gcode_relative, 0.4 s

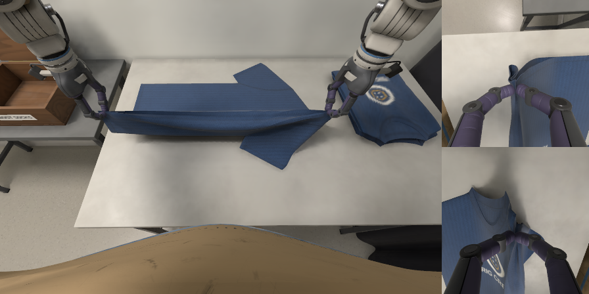R 426 -299 167, 0 0 -100, -100 -1 0, 0, tips 0 -9 144, 0 6 143. L 421 321 165, 0 0 -100, 100 1 0, 0, tips 0 9 144, 0 -8 143. Base. Head 0 60. Camera 88 0 557, 49 0 -87, 0 -100 0

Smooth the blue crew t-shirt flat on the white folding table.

T1 G91 G1 X27.3 Y0.4 Z41.8
T2 G91 G1 X27.4 Y-0.1 Z41.8
